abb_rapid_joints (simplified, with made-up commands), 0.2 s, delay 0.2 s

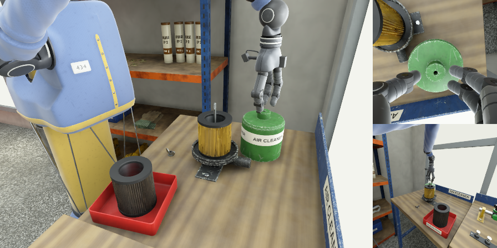R joints 123 -5 -118 81 -64 36 87, 777 219 189, 1 0 -100, 0 100 0, 49, tips 0 -37 176, 15 35 178, -15 35 178. Torso joints 567. Base. Camera 1049 -496 505, -58 67 -46, 78 63 -5
MoveAbsJ [122.9,-5.3,-118.4,80.9,-63.6,36.4,86.7], v10, fine, tool0;
g_MoveTo 49.2;
Set_thumb [0.0,-36.8,176.3];
Set_index [15.2,34.9,177.7];
Set_middle [-15.2,35.0,177.8];
Set_torso [566.7];
Set_base [0.0,0.0,0.0];

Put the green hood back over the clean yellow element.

MoveAbsJ [121.4,-5.5,-119.5,81.7,-61.8,34.6,88.0], v80, fine, tool0;
g_MoveTo 45.0;
Set_thumb [0.0,-34.8,176.3];
Set_index [15.2,32.9,177.7];
Set_middle [-15.2,33.0,177.8];
